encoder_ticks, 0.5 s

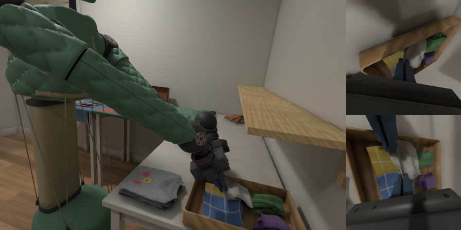R joints 91 45 -123 86 -107 24 -44, 947 -302 852, 52 27 -81, 82 9 56, 3. L joints 48 3 -53 70 -141 61 113, 931 -222 845, 41 -48 -78, 77 -28 57, 4. Torso joints 756. Base. Camera 931 -849 1213, -29 92 -25, 94 32 8
3085,2555,650,3024,835,2316,1547,3,2595,2077,1443,2847,441,2736,3333,4,756,0,0,2048

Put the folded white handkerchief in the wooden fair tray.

3080,2556,643,3026,910,2335,1490,0,2590,2069,1431,2847,421,2796,3385,0,757,0,0,2048
